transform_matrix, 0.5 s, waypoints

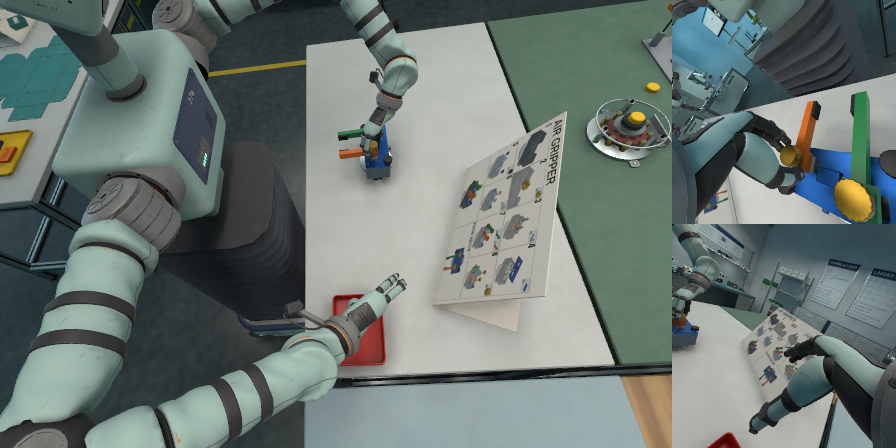R 387 -307 1086, 14 50 -85, 88 32 34, 81, tips 13 -10 103, 18 89 104, 3 90 105. L 423 126 984, 0 0 -100, 65 76 0, 33, tips 12 -17 104, 18 -62 105, 3 -62 105. Base. Camera 381 -484 1714, -8 46 -88, 99 -4 -12
right matrix: -0.448 0.883 0.143 0.387 0.800 0.324 0.505 -0.307 0.399 0.340 -0.851 1.086; gripper: 0.081; thumb: 0.013 -0.010 0.103; index: 0.018 0.089 0.104; middle: 0.003 0.090 0.105
left matrix: -0.758 0.652 0.003 0.423 0.652 0.758 0.004 0.126 0.001 0.005 -1.000 0.984; gripper: 0.033; thumb: 0.012 -0.017 0.104; index: 0.018 -0.062 0.105; middle: 0.003 -0.062 0.105
base: 0.000 0.000 0.000

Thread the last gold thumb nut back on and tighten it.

right matrix: -0.447 0.883 0.143 0.387 0.801 0.324 0.504 -0.307 0.399 0.340 -0.852 1.086
left matrix: -0.978 -0.210 0.003 0.422 -0.210 0.978 0.000 0.125 -0.003 -0.001 -1.000 0.984; gripper: 0.032; thumb: 0.013 -0.017 0.104; index: 0.018 -0.061 0.105
